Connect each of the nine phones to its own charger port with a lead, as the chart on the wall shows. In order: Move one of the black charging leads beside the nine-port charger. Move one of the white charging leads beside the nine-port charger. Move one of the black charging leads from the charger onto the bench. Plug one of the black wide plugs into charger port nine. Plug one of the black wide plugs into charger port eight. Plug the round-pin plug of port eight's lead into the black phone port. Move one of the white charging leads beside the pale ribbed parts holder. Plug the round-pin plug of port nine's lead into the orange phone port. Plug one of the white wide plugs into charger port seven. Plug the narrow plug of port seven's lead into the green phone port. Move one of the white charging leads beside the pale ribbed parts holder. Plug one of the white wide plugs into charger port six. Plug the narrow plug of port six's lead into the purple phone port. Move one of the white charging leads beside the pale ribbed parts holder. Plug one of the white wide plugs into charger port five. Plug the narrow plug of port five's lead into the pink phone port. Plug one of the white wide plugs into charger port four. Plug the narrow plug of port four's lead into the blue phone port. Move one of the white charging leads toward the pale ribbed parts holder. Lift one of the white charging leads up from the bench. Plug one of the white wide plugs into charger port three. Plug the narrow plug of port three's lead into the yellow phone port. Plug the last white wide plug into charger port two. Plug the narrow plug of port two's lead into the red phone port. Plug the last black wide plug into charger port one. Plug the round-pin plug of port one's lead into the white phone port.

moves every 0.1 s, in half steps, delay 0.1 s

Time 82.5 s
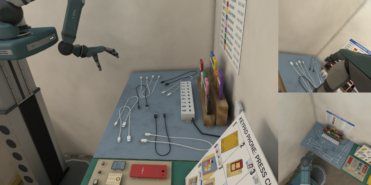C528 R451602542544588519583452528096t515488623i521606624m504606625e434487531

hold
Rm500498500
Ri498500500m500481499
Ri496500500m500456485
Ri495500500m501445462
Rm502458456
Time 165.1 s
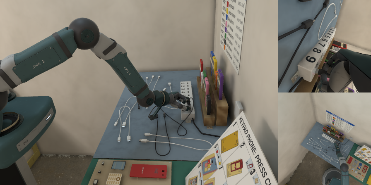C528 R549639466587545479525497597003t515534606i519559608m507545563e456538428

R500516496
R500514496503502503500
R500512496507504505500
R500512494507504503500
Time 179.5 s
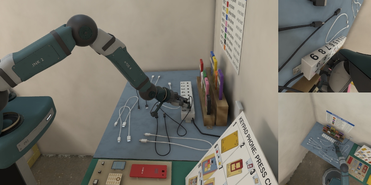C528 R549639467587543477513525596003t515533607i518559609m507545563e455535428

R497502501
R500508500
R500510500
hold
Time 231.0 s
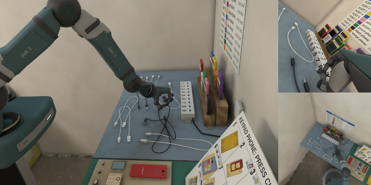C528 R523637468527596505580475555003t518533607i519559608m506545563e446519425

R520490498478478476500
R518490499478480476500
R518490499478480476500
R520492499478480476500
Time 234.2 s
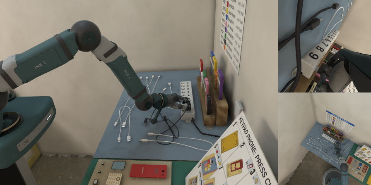C528 R549638465593531480520505598003t517533607i519559608m506545563e457540428

hold
hold
hold
R499506497
R499510497
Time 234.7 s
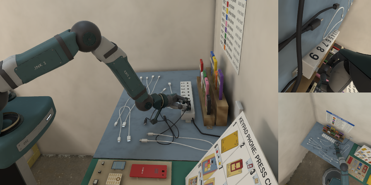C528 R549638465593531480520505598003t517534607i519559608m506545563e457540428

R500512496
R500514496
R500516496
R499516497
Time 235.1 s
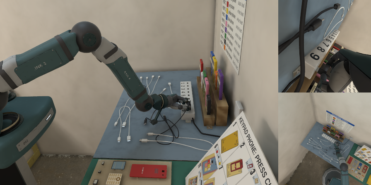C528 R549639465593531480520505598003t516534606i518559608m506545563e457541428

hold
hold
hold
R500512496t505520489i504481488
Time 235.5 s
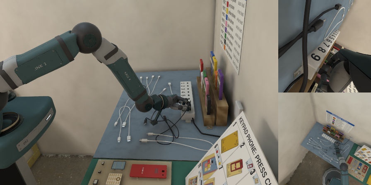C528 R549639465593531480520504598003t516534606i518559608m506545563e457542428

R500514496
R500516496
R500516496
R500516496
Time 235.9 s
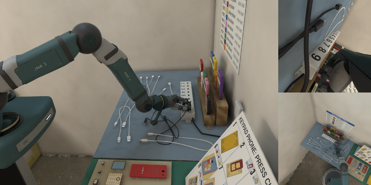C528 R549640465593530480520504598003t515534607i518559609m506545563e457542428

hold
hold
hold
hold
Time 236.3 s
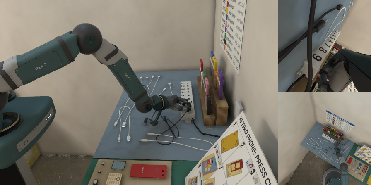C528 R549640465593531480520505598003t516534607i518559609m506545563e458542428

hold
R499508497t503515492i503485491
R499506497t501505497i501494497
Rt500499500i500501500
R501506498t500496502i499503500
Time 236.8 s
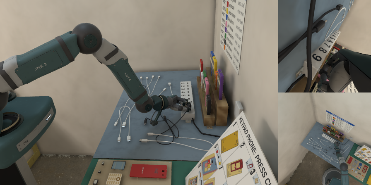C528 R549640465593531480520505598003t516534607i519559609m506545563e458542428

R501504498t500496501i499504500
hold
Rt500499499i499503500m500500502
R500498500t501500499i500501499m500499505
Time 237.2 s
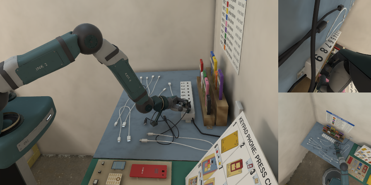C528 R549641465593531479520505598009t516530608i517563609m506545563e458542428

R499490502m500500506
R502480501m500500506
R502474501m500500506
R503476499m500499505
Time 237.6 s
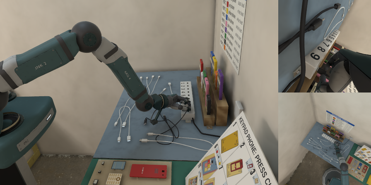C528 R550638465593531479520505598009t517530607i518564608m506544570e457541428

R503484499500500500500i500499500m500500502
Rm500500501
Rm500500501
hold
Rt501505500i501495500
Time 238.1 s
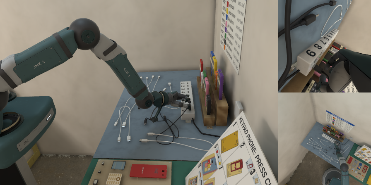C528 R550636465593531479520505598008t517530607i518563608m507544574e456538428

R501500498
R502500496t500504500i500494500
Rt500502500i501494500
R501500498500500500500i501495500
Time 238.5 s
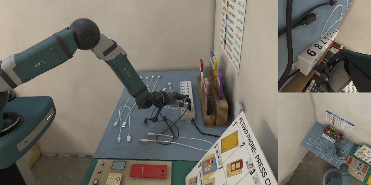C528 R550636465593531479520505598001t518535607i518558608m507544574e456538427

R500500500t500502499i501494499
R500502500t500502500i501494499
R498508499t500499500
R498516499t500503498i500496497
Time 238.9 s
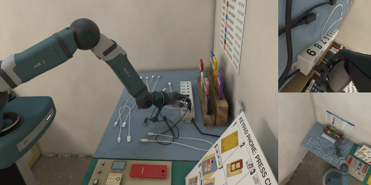C528 R550635465593531479520505598000t518536607i519553609m507544574e456538427

R499520497t501511494i502489493m500500497
R500524496t502518489i503484488
R500528496t503519489i504483488m500500497
R500526496m500500497
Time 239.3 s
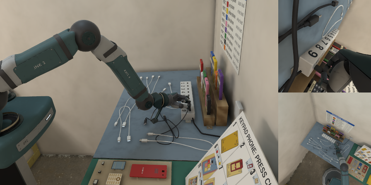C528 R550637465593531479520504598000t517539605i519552608m507544572e457540428

Rm500500497
Ri504482487m500500497
Rm500500497
R496524494
R498522495m500500498
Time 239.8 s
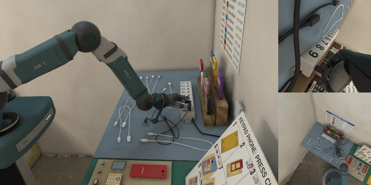C528 R550637465593530479520504598000t517539605i519552608m507544567e457541428

R499508497t503511493i503488491m500500501
R500496500t501502498i500499497m500500505
R500494500t500495501i499507500
R496494500t500494502i499508500m499500503
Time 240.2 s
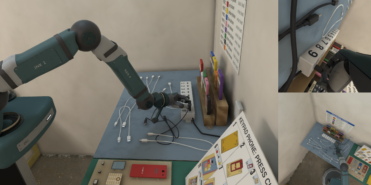C528 R551637465593532479520505598000t518539605i519554607m507544569e457540428

R481490503t500494502i499508501m499500502
R464486509500496500500i499504500m500500502
R447482513500494500500t500499500i500501500m500500502
R439478512502494501500i500499500m500500502
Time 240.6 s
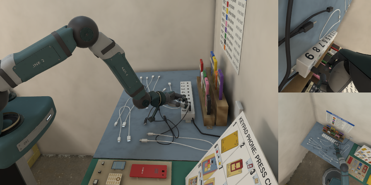C528 R545635466593531481518505598005t518533607i518562608m506544573e455536428

R445476503512500513500
R455474494523510529500
R470476483533518542500
R479476476537526548500
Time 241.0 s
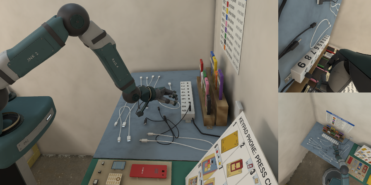C528 R534630467588545483521497598004t518533606i518561608m506543574e450527428

R485478472539530548500
R485478474539534548500
R485478474537536548500
R485478474535538547500
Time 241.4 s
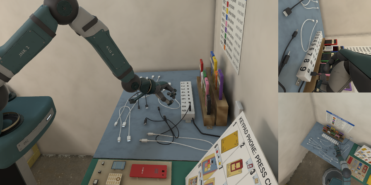C528 R530627462563576483545482587004t518533606i518561608m506543574e445516423

R483480473536540545500
R483480473535542542500
R485480474533546542500
R485480474531546541500
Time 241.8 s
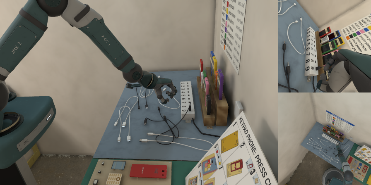C528 R525623457532594491574482565004t518533606i518561608m506543574e441509418

R484480476529546540500
R484482476526546537500
R489484480521538528500
R491488485515530521500
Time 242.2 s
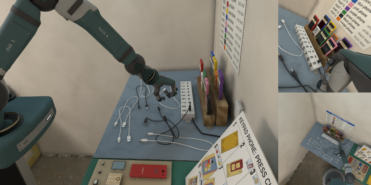C528 R521620453507600503592492538004t518533606i518561608m506543574e438505414

R495492491508518512500
hold
hold
hold
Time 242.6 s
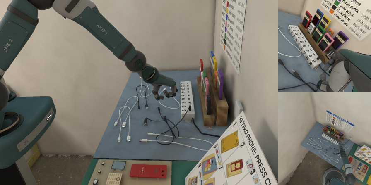C528 R519619451498599510597499524004t518533606i518561608m506543574e437503413

R497502503490488504500
R491504505480476507500
R487506510472464510500
R485508511468456515500
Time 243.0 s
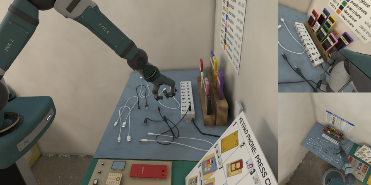C528 R518619452494600500594505535004t518533606i518561608m506543574e437504414

R481508514465448518500
R481510514466444519500
R481510514468442519500
R479510515470442520500
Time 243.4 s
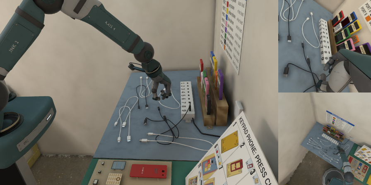C528 R514621453488595473573528562004t518533606i518561608m506543574e439507417

R479510515472440521500
R479510513474438522500
R481510514477438523500
R479510513479438524500
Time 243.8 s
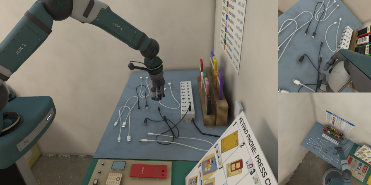C528 R510623455491586450535550579004t518533606i518561608m506543574e443513422

R479512515481438525500
R479512513485438526500
R479512513487440527500
R478510512489440528500
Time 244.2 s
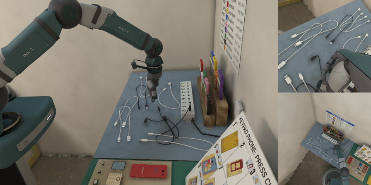C528 R506625457502578438490562578004t518533606i518561608m506543574e446520428

R478510512490438530500
R478510512493438534500
R478512511494440534500
R478512511496442535500
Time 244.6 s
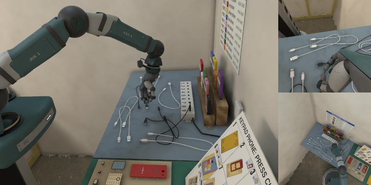C528 R502627460513576437445559559004t518533606i518561608m506543574e448529434

R478510512500442537500
R478510512501444539500
R476510512502444542500
R476512512504446543500
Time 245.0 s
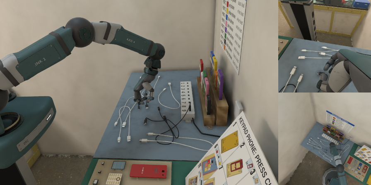C528 R498629462517580443413539529004t518533606i518561608m506543574e450539439

R478510511507450542500
R478510511507454542500
R481508509506462537500
R486508507506472528500
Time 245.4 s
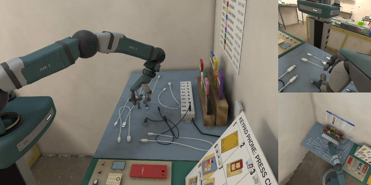C528 R493631465510587452401510497004t518533606i518561608m506543574e451550443

R492504503504486517500
hold
R500500500500500500500
R500500500
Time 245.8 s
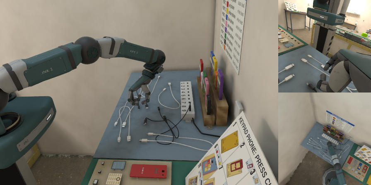C528 R492632466506589455401500488004t518533606i518561608m506543574e451556444

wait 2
R500510500e500510500
R500526500e500528500
R500542500e500544500
R500550500e500550500
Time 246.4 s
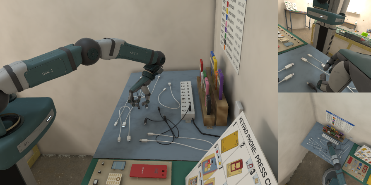C528 R492634466506589455401500488004t518533606i518561608m506543574e451558444

R500552500e500552500
R500546500e500548500
R500534500e500536500
hold
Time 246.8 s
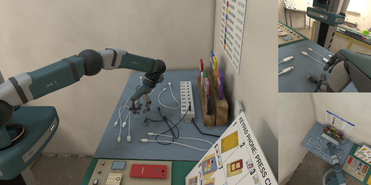C528 R492645466506589455401500488004t518533606i518561608m506543574e451569444

hold
hold
hold
hold
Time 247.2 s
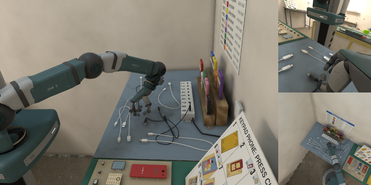C528 R492647466506589455401500488004t518533606i518561608m506543574e451571444

R500506489498502499500
R499510480497506501500
R501514477497506501500
R502516484498504499500
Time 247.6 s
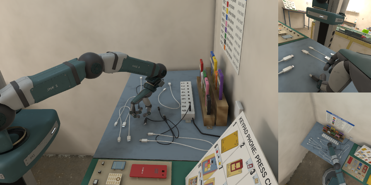C528 R492648463504588454400500490004t518533606i518561608m506543574e451570444

R504516491
R504514495500502500500
R505510498
R505508498
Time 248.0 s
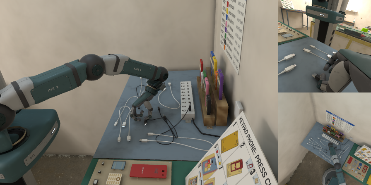C528 R492651462504588453400500492004t518533606i518561608m506543574e453572443

R507508499
R507508499500502500500t500499501
R507508499
R507506499
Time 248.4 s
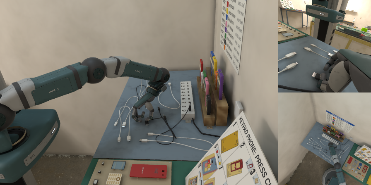C528 R494652461503588453400500493003t518534606i518561608m506543574e453575442

hold
Rt499497502
R500504500
Rt498496502
hold
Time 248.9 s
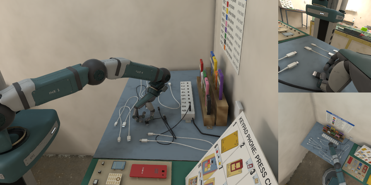C528 R495652461503588453400500493003t519535605i518561608m506543574e454577442

Rt498496503
Rt498496503
hold
Rt497496503
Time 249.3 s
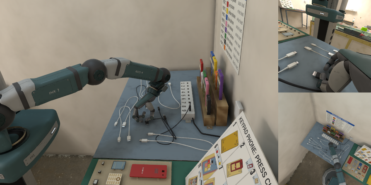C528 R495652461504588453400500493003t518534606i518561608m506543574e453576442

Rt497496503
Rt497495503
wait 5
R501504498
R499502497
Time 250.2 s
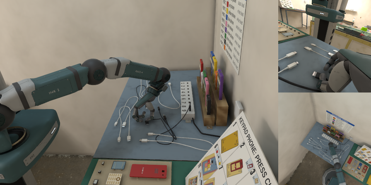C528 R495652461504588453400501493004t518533606i518561608m506543574e453576442

R501502498t497496502
R504502500t497496501
R506504500
R508506501t498497500
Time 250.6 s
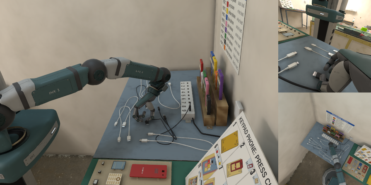C528 R495652461503588453400500493006t516531607i518561608m506543574e454576442

R506506500t499498499
R506508500500502500500t500499499
R504508500t500499499
R502508501t500500499
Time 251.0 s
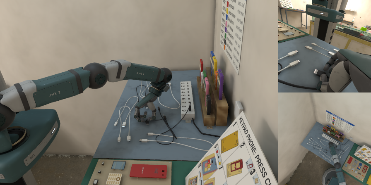C528 R496653461503588453400500494005t517532604i518561608m506543574e454580442

R502510501t500499500
R500512500t500498501
hold
R498508499499500502500
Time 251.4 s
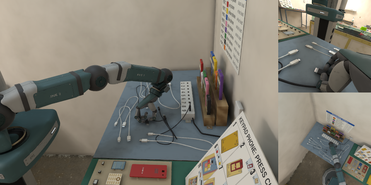C528 R497654462503588453400501494004t518533602i518561608m506543574e454582442

hold
Rt498497503
hold
hold
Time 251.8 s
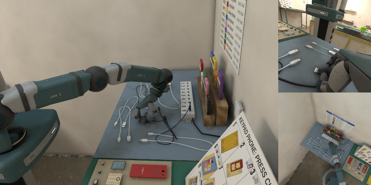C528 R497654462503588453400500494004t518533602i518561608m506543574e454583442

R500508500t498496503
R502508501
hold
hold
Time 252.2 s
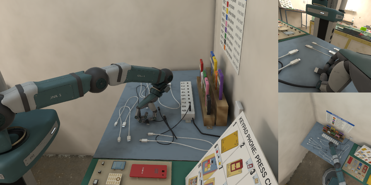C528 R497654462503588453400500494005t518532602i518561608m506543574e454585441

Rt498496503i500498499
Rt501501501i501496498m500500499
Rt501503500m500500497
Rt501504500i501496499
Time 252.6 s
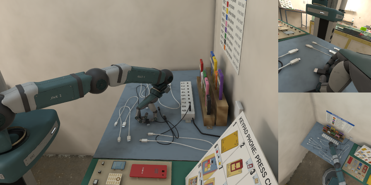C528 R497654462503588453400500494007t517529605i519559606m506543573e454585441

Rt500504499i500496499m500500497
Rt500505499i500495499m500500497
Rt500505499i501494498m500500497
Rt500505498i501493498m500500497
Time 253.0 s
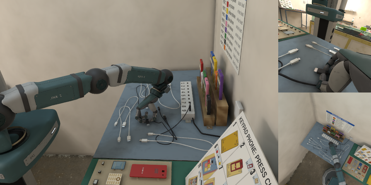C528 R497654462503588453400500494003t518532606i518558607m506543569e454585441

Rt500503498i501494498m500500497
R499502497t500502499i501496499m500500497
R499502493t500501499m500501498
R499502491500502500500m500501500
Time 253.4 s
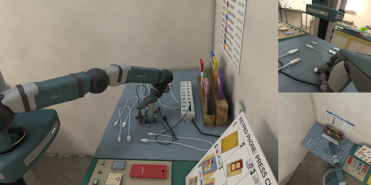C528 R497654462503588453400500494003t518533606i519558608m506544566e454585441

R499502493t500500499i500497499m500500502
Rm500500503
Rm500499504
Rt499500500i500498500
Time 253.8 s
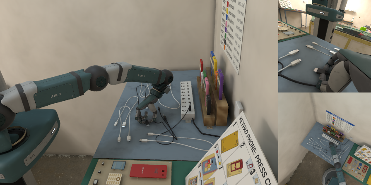C528 R497654460502588453400500495004t518532606i519558608m506544568e454583441

Rm500500503
hold
R500502500m500500502
hold
hold
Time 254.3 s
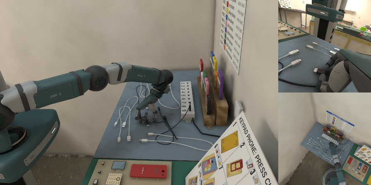C528 R497654460502588453400500495004t518532606i518558608m506543572e454582441

Rm500500501
hold
hold
hold
hold
hold
hold
Rm500500501
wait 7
Rt500501499i500497499
Rt500504499i501495498m500501499
Rt501507497i502492496m500500497
Rt501509496i502490495m500500497
R500500500m500500497
